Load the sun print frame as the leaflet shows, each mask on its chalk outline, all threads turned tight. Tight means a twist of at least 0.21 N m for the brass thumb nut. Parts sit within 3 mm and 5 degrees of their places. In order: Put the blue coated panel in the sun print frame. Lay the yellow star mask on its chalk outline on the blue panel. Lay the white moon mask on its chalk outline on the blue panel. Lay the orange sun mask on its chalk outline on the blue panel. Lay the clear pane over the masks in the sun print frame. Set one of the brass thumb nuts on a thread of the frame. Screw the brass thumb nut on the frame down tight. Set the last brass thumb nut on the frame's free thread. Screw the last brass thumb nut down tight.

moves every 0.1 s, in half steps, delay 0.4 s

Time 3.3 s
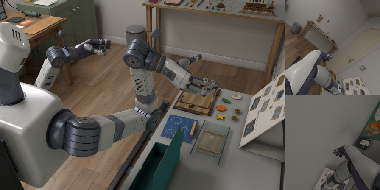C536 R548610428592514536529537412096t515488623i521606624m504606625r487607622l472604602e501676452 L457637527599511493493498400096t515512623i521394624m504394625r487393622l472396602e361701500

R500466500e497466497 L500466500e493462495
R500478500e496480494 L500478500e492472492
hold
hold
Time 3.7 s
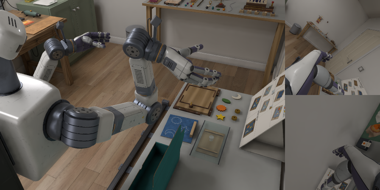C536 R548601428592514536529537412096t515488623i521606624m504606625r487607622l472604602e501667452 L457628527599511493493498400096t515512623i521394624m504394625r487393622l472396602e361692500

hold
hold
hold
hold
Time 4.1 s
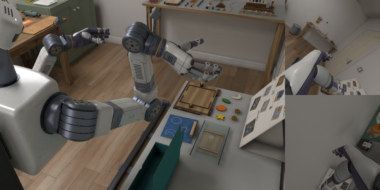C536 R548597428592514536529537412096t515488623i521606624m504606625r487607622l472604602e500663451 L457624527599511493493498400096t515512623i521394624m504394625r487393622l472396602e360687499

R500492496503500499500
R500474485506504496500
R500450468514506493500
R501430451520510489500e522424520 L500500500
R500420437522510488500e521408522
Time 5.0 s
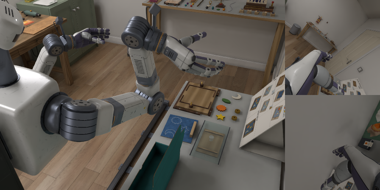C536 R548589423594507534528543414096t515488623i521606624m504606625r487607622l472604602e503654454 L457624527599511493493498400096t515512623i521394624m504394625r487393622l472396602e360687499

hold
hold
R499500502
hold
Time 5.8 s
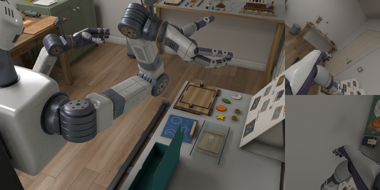C536 R547574409596495527525553419096t515488623i521606624m504606625r487607622l472604602e507636456 L457624527599511493493498400096t515512623i521394624m504394625r487393622l472396602e361687499

L413660548515462558500
L377690546519456575500
L346694536520454586500
L326680518521458591500
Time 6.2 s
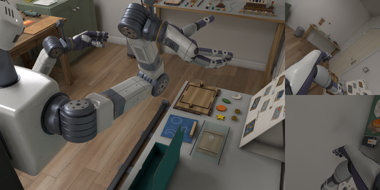C536 R548574409596495527525553419096t515488623i521606624m504606625r487607622l472604602e507636456 L454632530598520499499500400096t515512623i521394624m504394625r487393622l472396602e358688498

L320650501518462588500
L334612487515470578500
L365576480512478564500
L407544483509486545500
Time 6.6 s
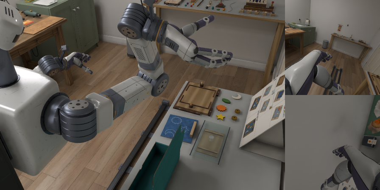C536 R547574409596495527525553419096t515488623i521606624m504606625r487607622l472604602e507636456 L428670540571563530524519405096t515512623i521394624m504394625r487393622l472396602e336693490

L454520491503492523500
L484506498
hold
hold
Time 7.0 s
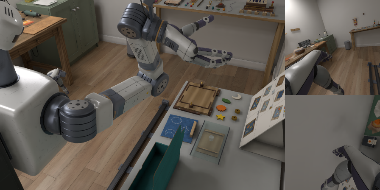C536 R547574409596495527526553419096t515488623i521606624m504606625r487607622l472604602e507636456 L396691538527584548526541413096t515512623i521394624m504394625r487393622l472396602e313690481

hold
hold
B502500496
B506500490
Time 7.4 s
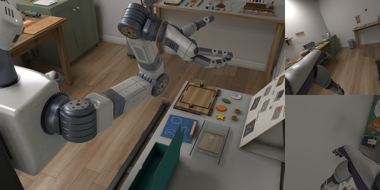C536 R547574409596495527525553419096t515488623i521606624m504606625r487607622l472604602e507636456 L392693538520585549525544414096t515512623i521394624m504394625r487393622l472396602e309689479

B510500482
B514500475
B519501467
B523501460
B528502453
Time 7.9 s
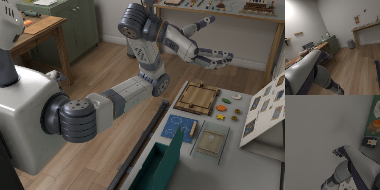C536 R548574407597495525524553419096t515488623i521606624m504606625r487607622l472604602e508636456 L395693539521585549524544413096t515512623i521394624m504394625r487393622l472396602e311689481

B532504448
B536505442
B540507437
B544510431
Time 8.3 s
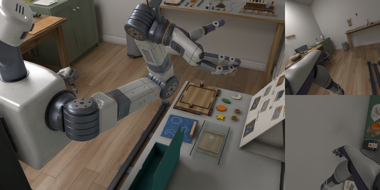C536 R551574400599495515516553417096t515488623i521606624m504606625r487607622l472604602e516636452 L412693546526585546515544411096t515512623i521394624m504394625r487393622l472396602e322689495

B548513426
B550517423
B552521420
B553525418
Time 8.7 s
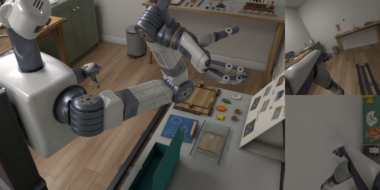C536 R555574387600495498501553415096t515488623i521606624m504606625r487607622l472604602e528636445 L443693556534585541499544410096t515512623i521394624m504394625r487393622l472396602e344689520

B553529416
B552533414
B551536414
B549539414
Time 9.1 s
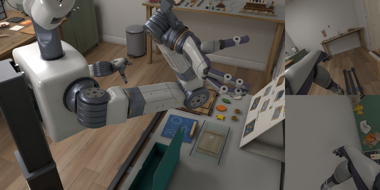C536 R553574375597495475481553417096t515488623i521606624m504606625r487607622l472604602e540636437 L483693564542585532478544413096t515512623i521394624m504394625r487393622l472396602e378689551

B545543414
B541544416
B538544417
B533545420
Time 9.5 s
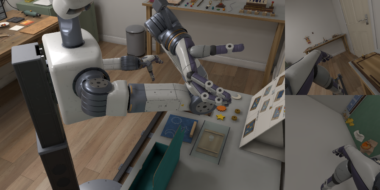C536 R543574367587495452461553425096t515488623i521606624m504606625r487607622l472604602e546636429 L522693567549585520457544421096t515512623i521394624m504394625r487393622l472396602e418689580

B528544424
L498500499 B524542428
B519540432
B515537437
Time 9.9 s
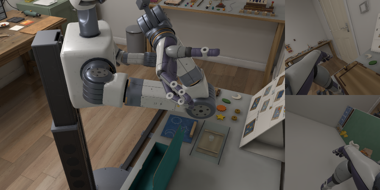C536 R525574364573495432444553436096t515488623i521606624m504606625r487607622l472604602e545636423 L555693564552585508439544434096t515512623i521394624m504394625r487393622l472396602e458689602

B513533443
B510529450
B507525455
B505521462
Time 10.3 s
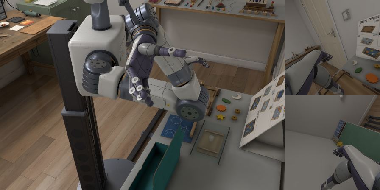C536 R506574367557495418432553449096t515488623i521606624m504606625r487607622l472604602e538636421 L576693556553585497427544448096t515512623i521394624m504394625r487393622l472396602e491689614

B503517469
B502513477
B501509484
B501505491
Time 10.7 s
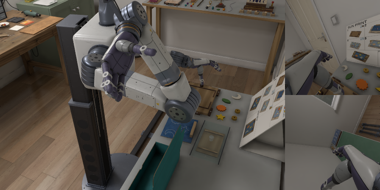C536 R491574371544495411425553460096t515488623i521606624m504606625r487607622l472604602e530636420 L588693548552585489420544459096t515512623i521394624m504394625r487393622l472396602e513689618

hold
hold
hold
hold
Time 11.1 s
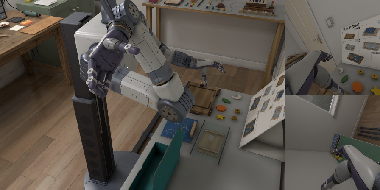C536 R483574374539495408423553465096t515488623i521606624m504606625r487607622l472604602e525636420 L591693544551585486417544464096t515512623i521394624m504394625r487393622l472396602e523689619

hold
hold
hold
hold
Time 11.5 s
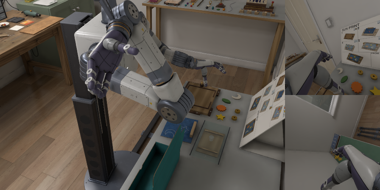C536 R483574374538495408423553465096t515488623i521606624m504606625r487607622l472604602e524636420 L591693544551585486417544465096t515512623i521394624m504394625r487393622l472396602e523689618

L495504491t500495501i500505501m500506500r500506500l500504502
L490508483t500489501i500512501m500512500r500512500l500509505
L483512473502504501500t500488501i500514501m500512500r500512500
L480514470502506501500t500487500i500512500m500512500r500512500l500506503
L476516464503510503500t500488500i500511500m500512500r500512500l501508503
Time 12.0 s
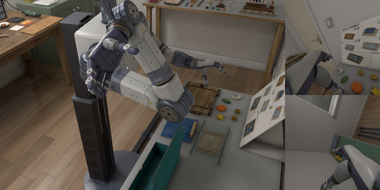C536 R483574374538495408423553465096t515488623i521606624m504606625r487607622l472604602e524636420 L591693544551585486417544464096t515512623i521394624m504394625r487393622l472396602e523689619

L472520458505514504500t500488500i500511500m500512500r500512500l501510502
L470522453507518505500t500487500i500511500m500512500r500512500l501510502e505508483
L469522450508522506500t500488500i500511500m500512500r500512500l500513500
L469522450508526506500t500490500i500512500m500512500r500512500l500512500
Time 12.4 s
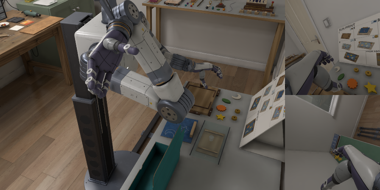C536 R483574374538495408423553465096t515488623i521606624m504606625r487607622l472604602e524636420 L588695539550585485416544467072t515497624i521410626m504409625r488408622l472405607e523691615

L469524450508528506500t500491500i500505500m500507500r500507500l500511500
L469524450508526506500t500498500i500506500m500505500r500505500l500505500
L467524449506526507500t500497500m500503500r500503500l500504500
L467522449506526507500t500501500i500502500m500501500e508504486
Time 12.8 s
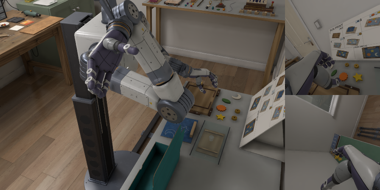C536 R483574374538495408423553465096t515488623i521606624m504606625r487607622l472604602e524636420 L582700529545588483411542481043t515482624i521424626m504424625r488424622l473420609e523694611

L469522450507528505500t500492498i500505499m500502499e511502489
L470522448505528504500t500497500i500501500m500501500e510502487
L467524449504528506500t500493499i500504499m500502500e506504485
L467524449504526506500t501489497i500506498m500504499e507502483
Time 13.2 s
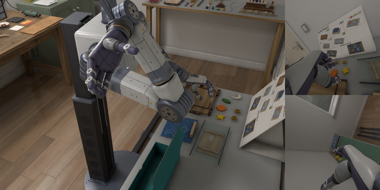C536 R483574374538495408423553465096t515488623i521606624m504606625r487607622l472604602e524636420 L575705519538590480408539500031t515477625i521432626m504431625r488431622l473428609e523695608

L469524450505526504500t500502500i500498500m499500500e509502484
L469522450503526503500i500496501m500499500e509504484
L470522453503526503500
L471520455501520503500
